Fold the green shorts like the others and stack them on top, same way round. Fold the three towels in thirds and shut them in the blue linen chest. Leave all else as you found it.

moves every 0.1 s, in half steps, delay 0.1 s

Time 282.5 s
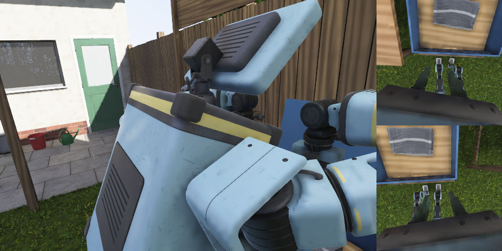C516 R578589385500600500562500422045e602528311 L545588444499600500532501405043e501533507

R498500501 B499510500
B499511500
B499513501
B499515501
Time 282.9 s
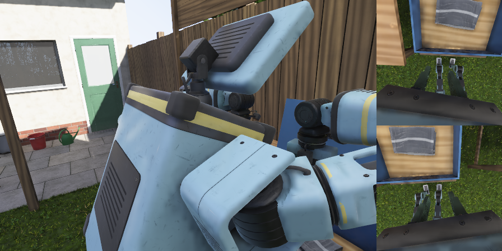C516 R576589388500600500562500422045e600528315 L543588447499600500532500405043e499533510

B499517500
B498519500
B498521500
B498523500
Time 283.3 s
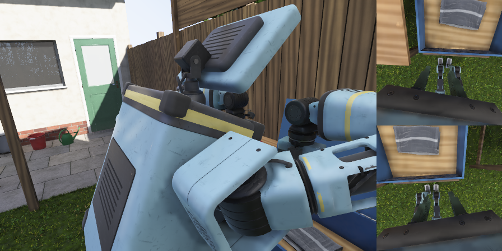C516 R571589395500600500562500422045e596529321 L539589454499600500532500405043e494533517

B498525501
B498526501
B498527500
B497529500
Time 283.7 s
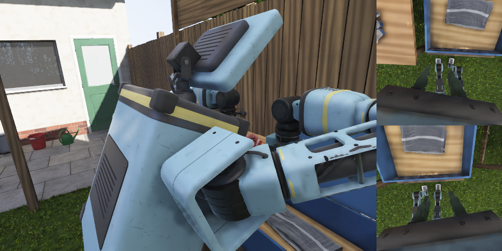C516 R565589404500600500563500422045e590529331 L533588463499600500532500405043e488533526

B497531501
B497532501
B497533501
B497534500
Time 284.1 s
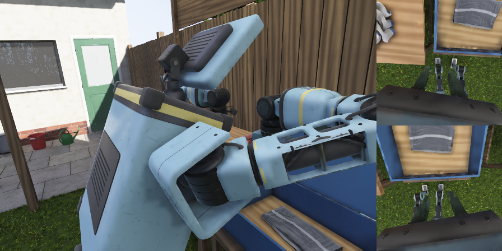C516 R559589414500600500563500422045e583528342 L526588473499600500532500405043e480533537

B497535500
B497536501
B497537501
B497537501
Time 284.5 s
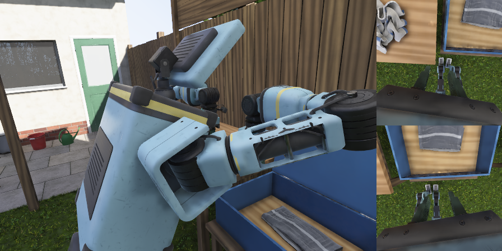C516 R549589428500600500563500422045e574528355 L516588487499600500532500405043e472533550

B497538501
L500500500 B497539501
B497539500
B497539500
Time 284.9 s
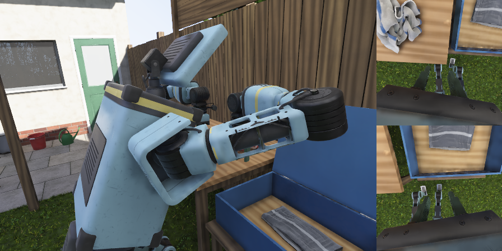C516 R540589443500600500563500422045e565528370 L507588502499600500533500405043e462533564

B496540501
B496540501
B497540501
B497540501
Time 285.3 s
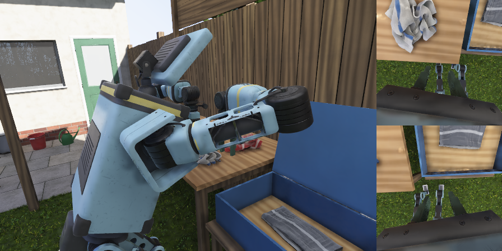C516 R530589458500600500563500422045e555529385 L497588517499600500533500406043e452533579

B496540501
B496539500
B497538500
B497538501
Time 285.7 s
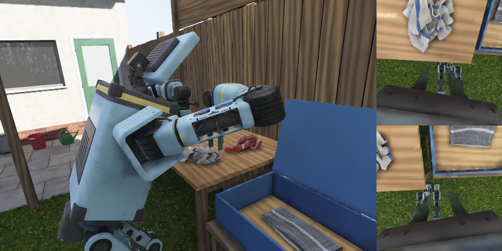C516 R520589473500600500563500423045e546529400 L487589532499600500533500406043e441533594

B497538501
B497537501
B497535501
B497534500
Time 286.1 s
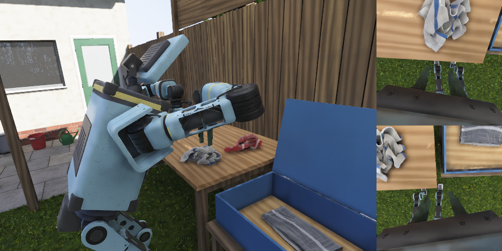C516 R512589485500600500563500423045e536528414 L479589544499600500533500406043e432533608

B497533500
B497532501
B497532501
B498530500
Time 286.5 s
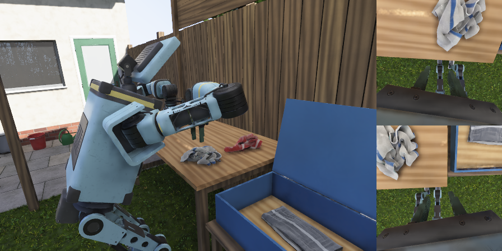C516 R503589498500600500564500423045e528528427 L470589557499600500533500406043e423533620

B498528500
B498527501
B498525501
B498523500
